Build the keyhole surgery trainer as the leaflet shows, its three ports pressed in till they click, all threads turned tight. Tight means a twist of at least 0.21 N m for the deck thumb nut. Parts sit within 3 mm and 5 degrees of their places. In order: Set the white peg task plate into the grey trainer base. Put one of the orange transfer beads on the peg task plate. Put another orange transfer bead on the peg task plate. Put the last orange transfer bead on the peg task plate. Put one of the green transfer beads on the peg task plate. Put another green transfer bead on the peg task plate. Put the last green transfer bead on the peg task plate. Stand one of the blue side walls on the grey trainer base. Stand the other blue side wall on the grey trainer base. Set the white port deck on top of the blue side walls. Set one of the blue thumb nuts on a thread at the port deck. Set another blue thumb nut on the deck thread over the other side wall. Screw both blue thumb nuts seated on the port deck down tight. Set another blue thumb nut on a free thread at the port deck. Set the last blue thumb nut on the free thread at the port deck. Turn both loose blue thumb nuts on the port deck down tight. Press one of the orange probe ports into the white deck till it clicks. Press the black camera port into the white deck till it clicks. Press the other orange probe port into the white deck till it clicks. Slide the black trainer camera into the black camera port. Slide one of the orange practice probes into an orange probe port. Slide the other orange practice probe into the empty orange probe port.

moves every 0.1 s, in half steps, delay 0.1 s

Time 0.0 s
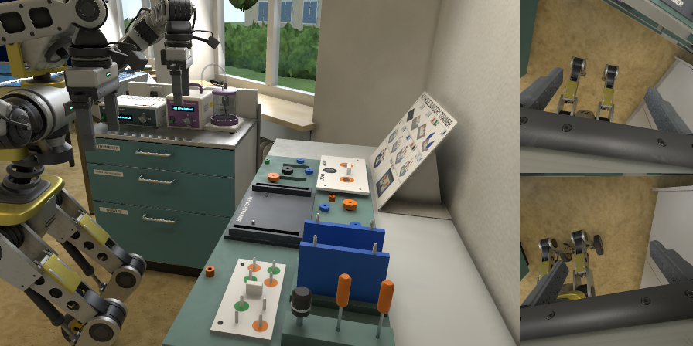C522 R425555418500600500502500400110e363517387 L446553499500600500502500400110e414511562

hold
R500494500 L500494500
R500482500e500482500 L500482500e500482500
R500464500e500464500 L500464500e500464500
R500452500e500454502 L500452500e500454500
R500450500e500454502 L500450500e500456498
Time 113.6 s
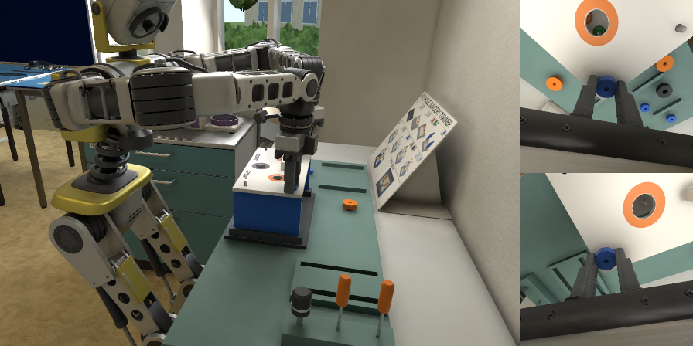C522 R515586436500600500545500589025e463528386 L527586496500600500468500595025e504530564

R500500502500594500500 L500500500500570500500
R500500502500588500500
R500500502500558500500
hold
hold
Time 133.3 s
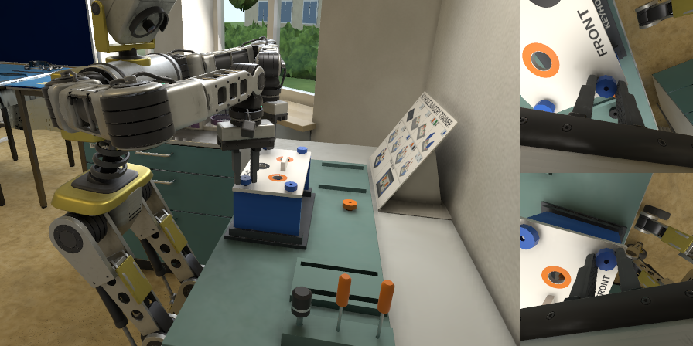C522 R490585441500600500401500489026e456532378 L502585501500600500452500588026e500530573

R502500500500610500500 L500502502500612500500
R502500500500612500500 L502502501500612500500e500508502
R502500500500612500500 L502502501500614500500
R500500500500610500500e499488502 L502502501500614500500
R502500500500610500500 L500502500500612500500
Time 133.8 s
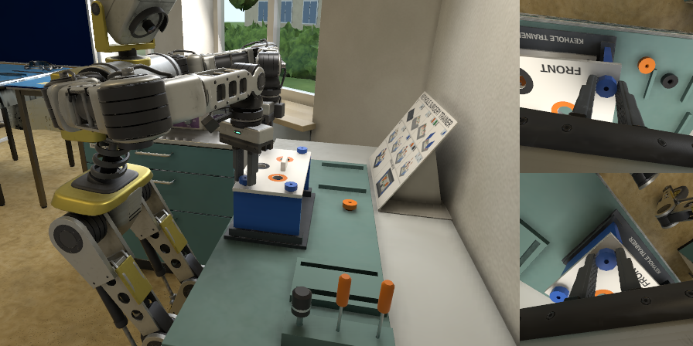C522 R490585441500600500439500579026e455529378 L502585501500600500552500586026e500533573

R502500500500610500500 L500502500500612500500e501502496
R502500500500610500500 L500502500500604500500
R502500500500610500500 L500502500500566500500
R502500500500610500500e499488502 L500502500500526500500
R502500500500610500500
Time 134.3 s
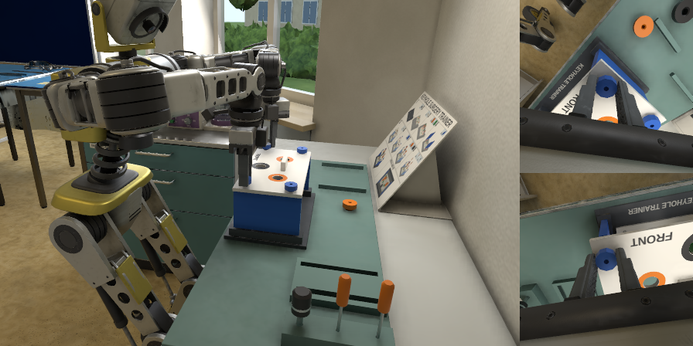C522 R490585441500600500535500594026e455527378 L502585501500600500595500531026e501533573

R502500500500612500500
R502500500500612500500e496482501
R502500500500610500500
R502500500500610500500
R502500500500602500500
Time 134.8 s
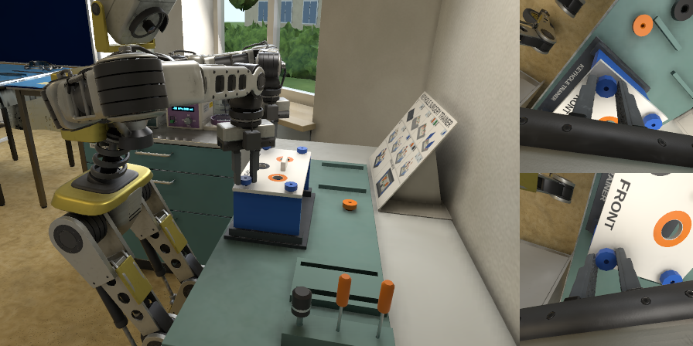C522 R490585441500600500598500519026e454523379 L502585501500600500595500531026e501533573

R502500500500566500500
hold
hold
hold
R500500500500454500510 L500502500500452500510
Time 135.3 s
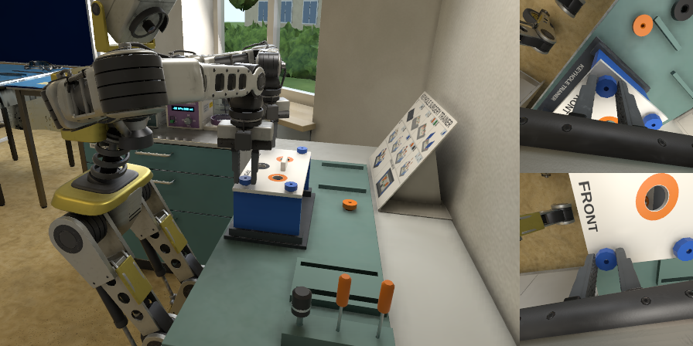C522 R490585441500600500599500490026e454522379 L502585501500600500595500531026e501533573

R500500500500406500507 L500502500500406500507
R500500500500386500500 L500502500500386500500e498488500
R500500500500386500500 L500502500500384500500
R500500500500388500500e500506498 L502502500500384500500
R500502500500388500500 L502502500500386500500
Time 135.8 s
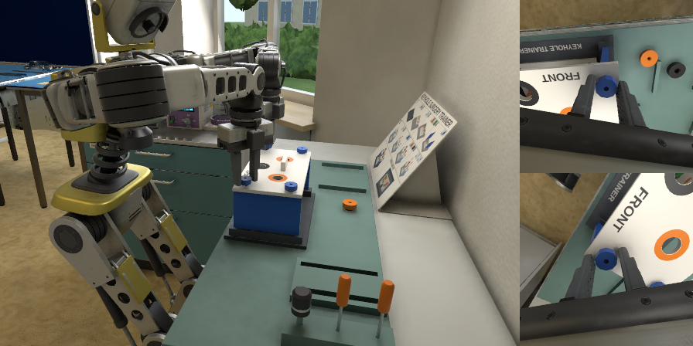C522 R490585441500600500565500576033e455525378 L502585501500600500529500596033e500532573

R500500500500386500500 L500500500500386500500
R500500500500386500500 L500500500500386500500e498488500
R502500500500388500500 L500500500502386500500
R500500500500388500500 L500500500502388500500
R500500498500386500500e500506498 L500500500500388500500e498490500
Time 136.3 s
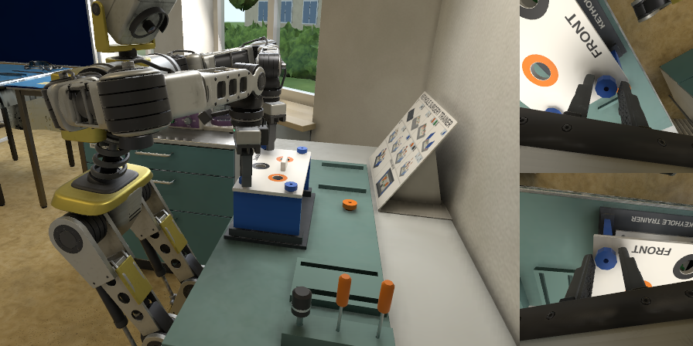C522 R490585441500600500467500594033e455529378 L502585501500600501432500573033e500530573

R500500500500386500500 L500500500500386500500
R500500500500388500500 L500500500500386500500
R500502500500388500500 L500500500500388500500e498488499
R500500500500386500500 L500500500500388500500
R498500500500386500500 L500498500500386500500
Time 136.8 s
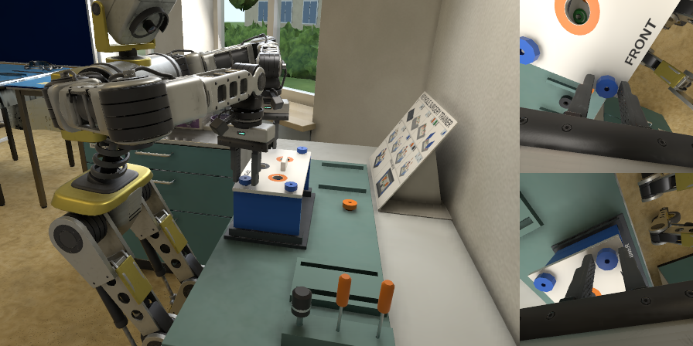C522 R490585441500600500404500529033e456531378 L502585501500600500401500488033e500528573

R500500500500386500500e500504498 L500500500500386500500e498488499
R500500500500388500500 L500500500500386500500
R500500500500388500500 L500500500500388498500
R500500500500386500500 L500500500500388500500e497488497
R502500500500386500500 L500500500500386500500
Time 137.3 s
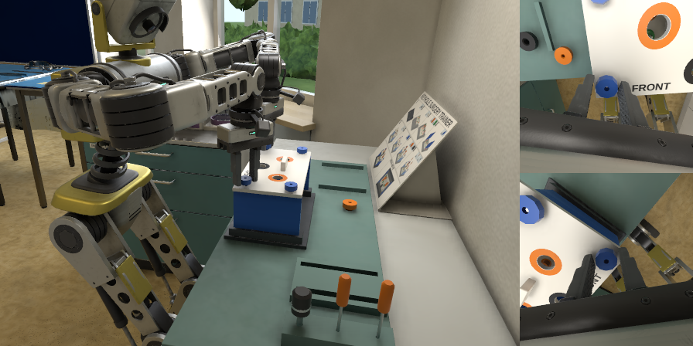C522 R490585441500600500435500424033e456533377 L502585501500600500471500404033e499524573

R500500500500388500500 L500500500500386500500
R500500500500388500500e500502500 L500500500500388500500e496486501
R500500500500402500483 L500500500500402500483
R500500500500480500500 L500500500500480500500
R500500500500564500500 L500500500500564500500
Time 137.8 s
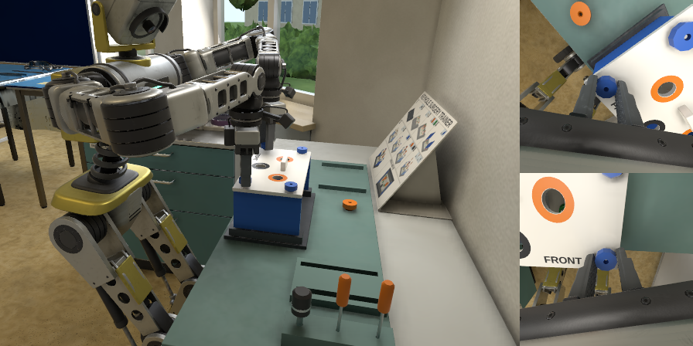C522 R490585441500600500506500400025e456535377 L502585501500600500546500411025e498522572

R500500500500604500500 L500500500500606500500e502510501
R500500500500612500500 L500500500500612500500
R500500500500614500500e498490499 L500500500500612500500
R500500500500614500500 L500500502500614500500
R500500500500614500500 L500500502500614500500e500506502
